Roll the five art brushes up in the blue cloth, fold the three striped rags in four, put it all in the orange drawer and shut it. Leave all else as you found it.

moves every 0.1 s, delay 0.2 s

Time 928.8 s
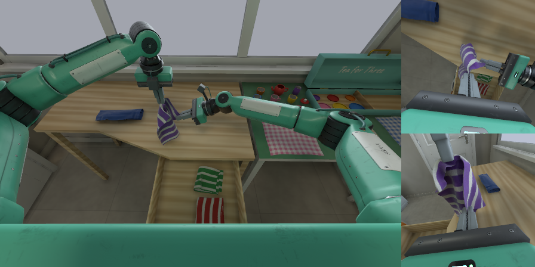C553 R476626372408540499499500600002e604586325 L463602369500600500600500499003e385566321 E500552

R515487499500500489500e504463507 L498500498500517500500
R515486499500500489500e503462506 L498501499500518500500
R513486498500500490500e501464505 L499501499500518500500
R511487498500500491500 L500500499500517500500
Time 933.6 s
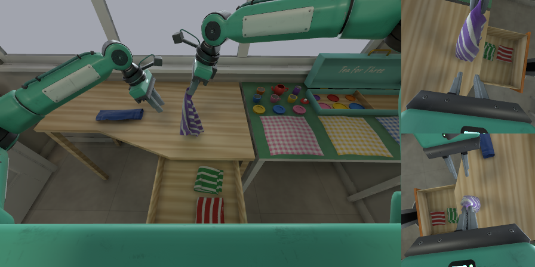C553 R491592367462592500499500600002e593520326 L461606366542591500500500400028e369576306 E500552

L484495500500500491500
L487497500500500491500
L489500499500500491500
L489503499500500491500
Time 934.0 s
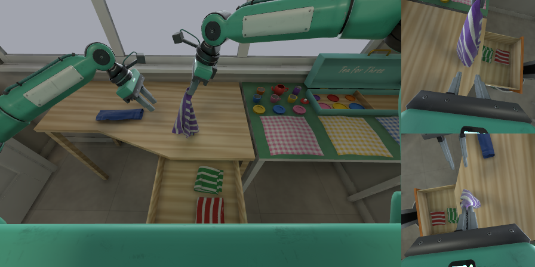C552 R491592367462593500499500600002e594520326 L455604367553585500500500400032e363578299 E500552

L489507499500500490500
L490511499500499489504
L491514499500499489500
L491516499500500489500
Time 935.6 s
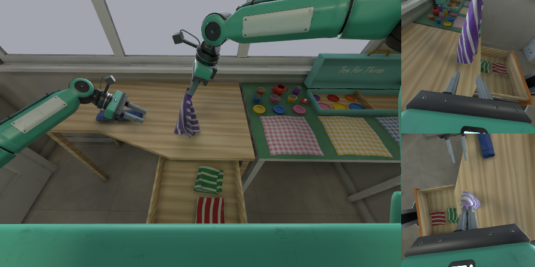C552 R491592367462593500499500600002e594520326 L443619367582558500501500400040e357590283 E500552

hold
hold
L502498499
hold
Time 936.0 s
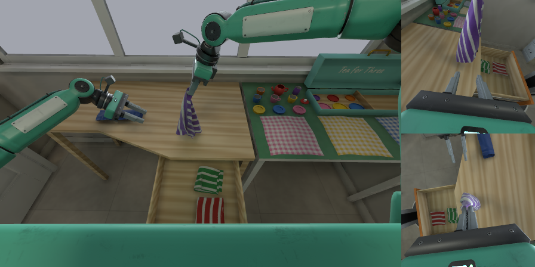C552 R491592367462593500499500600002e594520326 L443619367582558500501500400040e357590283 E500552

hold
hold
hold
hold
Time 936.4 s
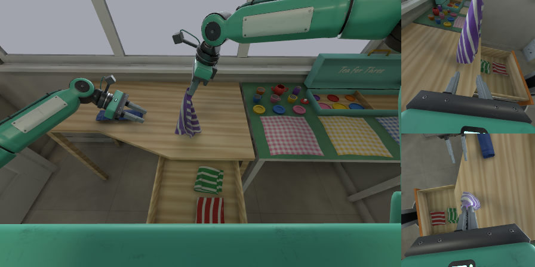C552 R491592367462593500499500600002e594520326 L444619367582558500501500400040e357590283 E500552

hold
hold
hold
hold
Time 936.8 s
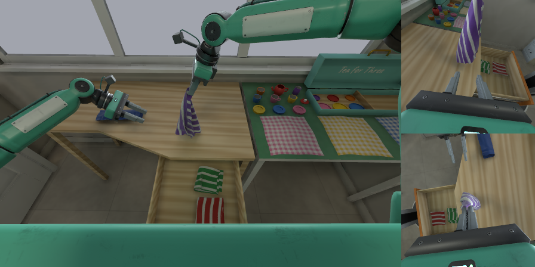C552 R491592367462593500499500600002e594520326 L444619367582558500501500400040e357590283 E500552

hold
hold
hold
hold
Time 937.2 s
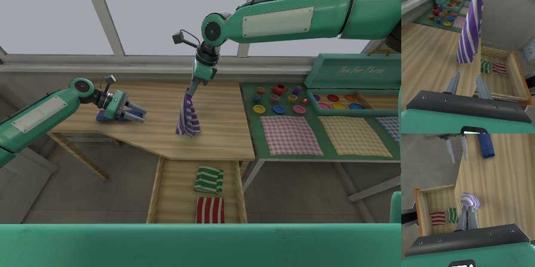C552 R491592367462593500499500600002e594520326 L444619367582558500501500400040e357590283 E500552

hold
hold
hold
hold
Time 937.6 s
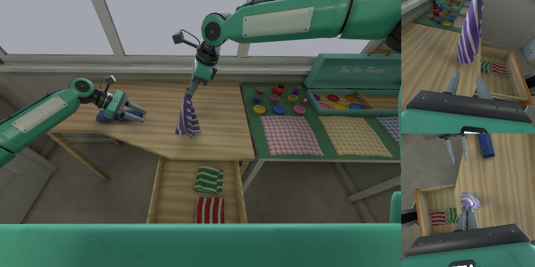C552 R491592367462593500499500600002e594520326 L444619367582558500501500400040e357590283 E500552

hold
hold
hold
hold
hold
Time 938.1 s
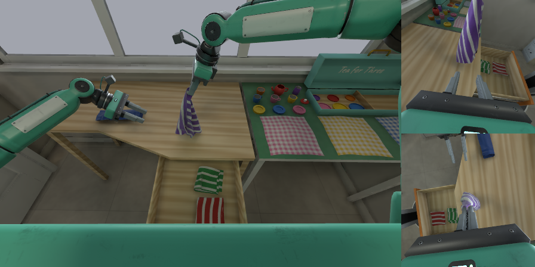C552 R491592367462593500499500600002e594520326 L444619367582558500501500400040e357590283 E500552

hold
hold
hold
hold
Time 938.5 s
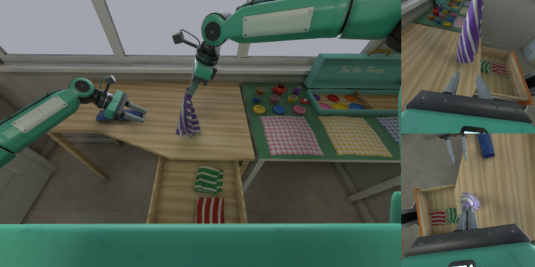C552 R491592367462593500499500600002e594520326 L444619367582558500501500400040e357590283 E500552

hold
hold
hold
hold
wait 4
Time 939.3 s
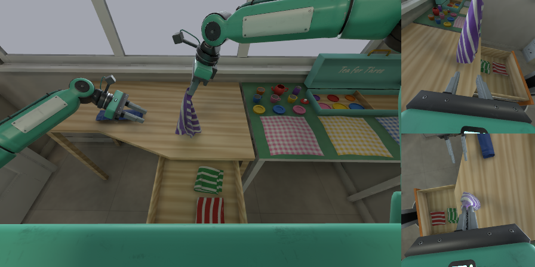C552 R491592367462593500499500600002e594520326 L444619367582558500501500400040e357590283 E500552

R502498498500500497500
R503498499500501495500
R503498499500501492500
R504498499500500491500
R505497499500500489500
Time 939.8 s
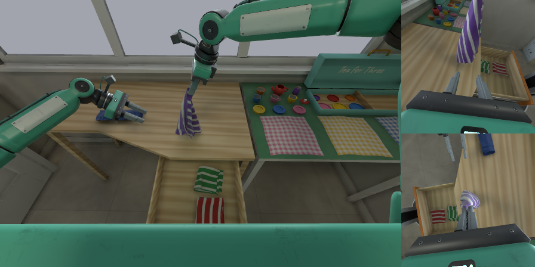C552 R492592367468595500500500600002e591518326 L444619367582558500501500400040e357590283 E500552

R506497498500500488500
R506497499500500486500e474486499
R506497499500500485500
R505497499500500484500
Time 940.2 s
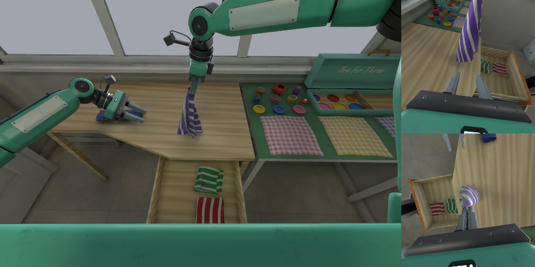C552 R494591367485599500500500600002e583513326 L444619367582558500501500400040e357590283 E500552

R506498498501500483500
R507498498501500483500
R507497499500501483500
R507496499500501483500e466495498
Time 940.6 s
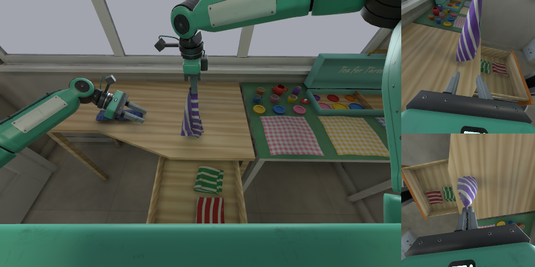C552 R496591367509600500499500600002e571508326 L444619367582558500501500400040e357590283 E500552

R506497499500500483500e466496497
R506497498500500484500e468498498
R506497498500500484500
R506497499500500485500
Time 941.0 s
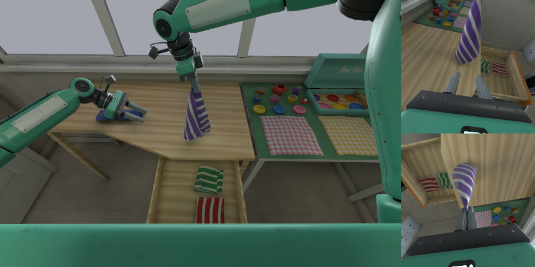C552 R499590367535594500500500600002e558506324 L444619367582558500501500400040e357590283 E500552

R506498499500500486500
R505498499500500487500
R505498499501500489500
R504499498501500491500
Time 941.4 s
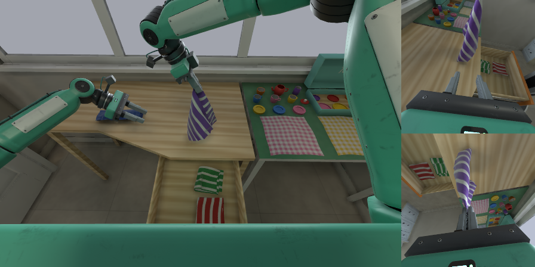C552 R500590367551586500500501600002e548507324 L444619367582558500501500400040e357590283 E500552

R504498498500500493500e484503498
R503498499500500494500
R502499499
R502499499500500498500
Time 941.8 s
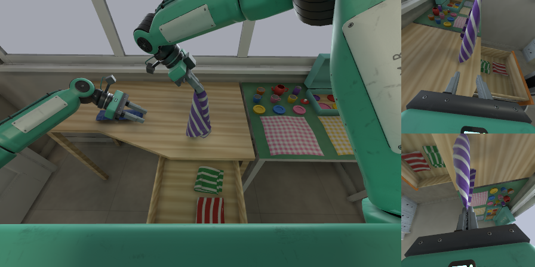C552 R501589367561579500499500600002e543508323 L444619367582558500501500400040e357590283 E500552

R502499499
hold
hold
hold
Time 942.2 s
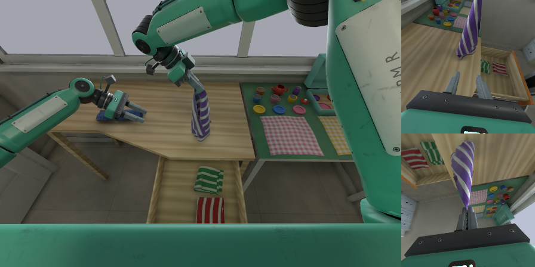C552 R502589367562579500499500600002e542508323 L444619367582558500501500400040e357590283 E500552

hold
hold
hold
hold
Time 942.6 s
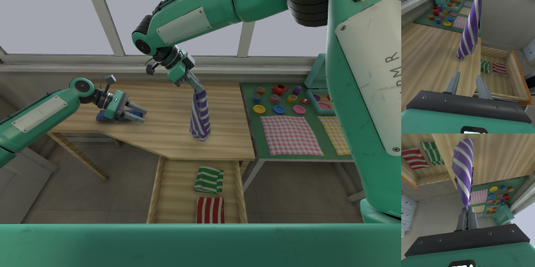C552 R501589367562579500499500600002e542508323 L444619367582558500501500400040e357590283 E500552

hold
hold
hold
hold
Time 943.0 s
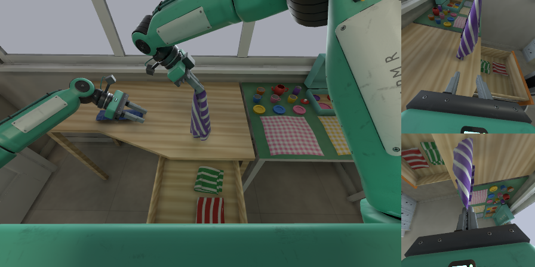C552 R501589367562579500499500600002e542508323 L444619367582558500501500400040e357590283 E500552

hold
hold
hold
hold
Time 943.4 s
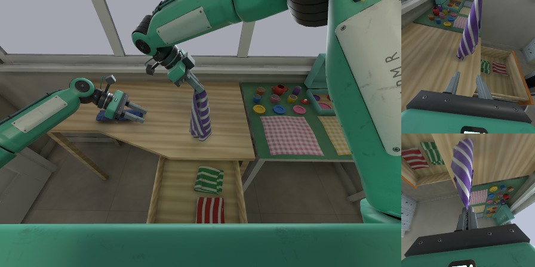C552 R501589367562579500499500600002e542508323 L444619367582558500501500400040e357590283 E500552

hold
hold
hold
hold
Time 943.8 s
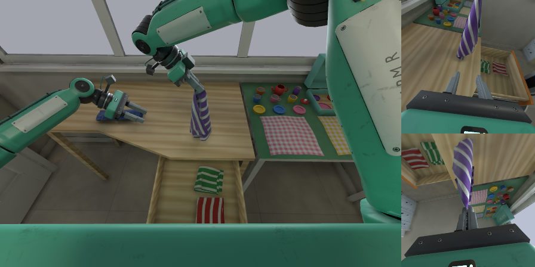C552 R501589367562579500499500600002e542508323 L444619367582558500501500400040e357590283 E500552

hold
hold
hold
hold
